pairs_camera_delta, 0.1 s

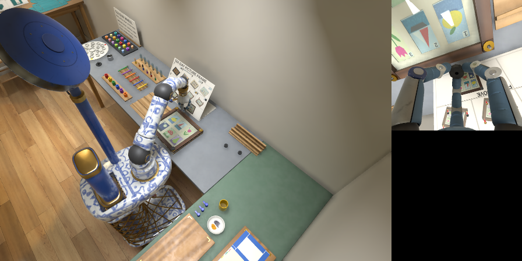R -86 -160 1691, -1 59 81, 15 -80 59, 23, tips 0 -20 145, 17 10 146, -17 9 146. Base. Camera 2186, 0 -59 -81

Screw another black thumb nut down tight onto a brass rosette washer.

position x=-38 y=-27 z=+20 rotation rx=+0.2 ry=-0.1 rz=+0.0 grip=-15 thumb thumb_x=+0 thumb_y=+5 thumb_z=-3 index index_x=-6 index_y=-5 index_z=-3 middle middle_x=+8 middle_y=-6 middle_z=-4 | base forward=+0 left=+0 turn_left=+0.0
